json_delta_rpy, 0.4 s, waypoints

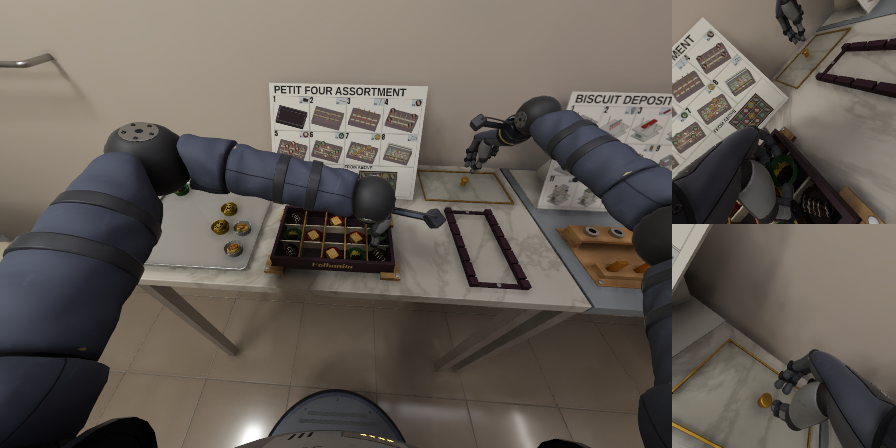R 741 -378 77, 1 0 -100, 100 -3 1, 14, tips 15 32 124, 24 62 125, 7 61 125, -10 40 66, -21 39 59. L 501 -87 40, 0 0 -100, -95 30 0, 24, tips 16 -20 106, 16 -74 107, 6 -45 64, -10 -42 57, -22 -42 52. Base. Head 2 48. Camera 129 3 483, 67 3 -74, 4 -100 0

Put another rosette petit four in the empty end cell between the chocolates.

{"right": {"position": {"x": -0.1, "y": 0.5, "z": 0.1}, "thumb": {"thumb_x": -0.1, "thumb_y": -0.2, "thumb_z": 0.0}, "index": {"index_x": 0.6, "index_y": 0.3, "index_z": 0.3}, "middle": {"middle_x": 0.0, "middle_y": 0.1, "middle_z": 0.0}, "ring": {"ring_x": -0.1, "ring_y": 0.0, "ring_z": -0.2}, "little": {"little_x": 0.3, "little_y": 0.0, "little_z": 0.0}}, "left": {"position": {"x": 0.1, "y": 1.0, "z": -2.0}, "rotation": {"roll": -0.1, "pitch": -0.1, "yaw": -0.1}, "grip": 0.10, "thumb": {"thumb_x": 0.1, "thumb_y": -3.3, "thumb_z": -0.8}, "index": {"index_x": 0.4, "index_y": 3.9, "index_z": -0.9}, "middle": {"middle_x": 0.0, "middle_y": -0.2, "middle_z": 0.7}, "ring": {"ring_x": -0.1, "ring_y": -0.1, "ring_z": -0.3}, "little": {"little_x": 0.3, "little_y": -0.1, "little_z": 0.1}}}
